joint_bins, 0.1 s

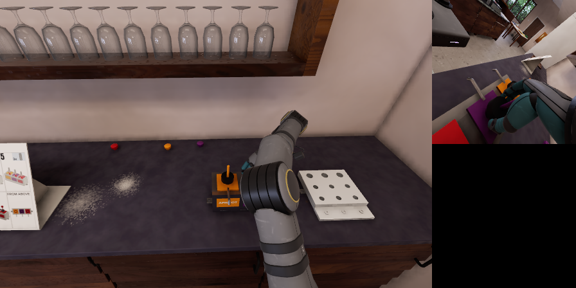R joints 158 -44 125 76 63 103 -134, 492 1 144, 0 0 -100, -20 98 -1, 44, tips 13 11 104, 18 68 105, 3 68 106. Torso joints 577. Base. Camera 26 155 661, 78 -3 -63, -4 -100 0

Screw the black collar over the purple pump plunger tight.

128 127 128 126 126 130 124 115 128 129 128 128 126 128 128 126 128 128 128 128 128
